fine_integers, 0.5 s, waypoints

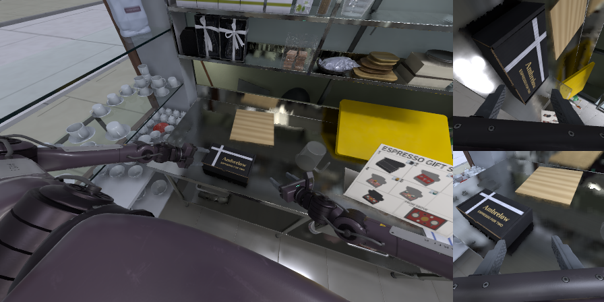R 497 -63 1041, 62 57 -54, 67 -74 -1, 70. L 480 307 1012, 58 -54 -61, 59 -24 77, 70. Base. Head 23 52. Camera 123 30 1626, 56 24 -79, 39 -92 0
49685,-6284,104063,-23167,-8815,-12663,7009,47959,30685,101178,19411,11234,3203,6979,0,0,0,4025,9079

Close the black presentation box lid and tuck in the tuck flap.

49691,-6244,104071,-23165,-8836,-12659,7009,47793,38222,102978,19774,9757,3151,6979,-3,7,-3,4005,9079
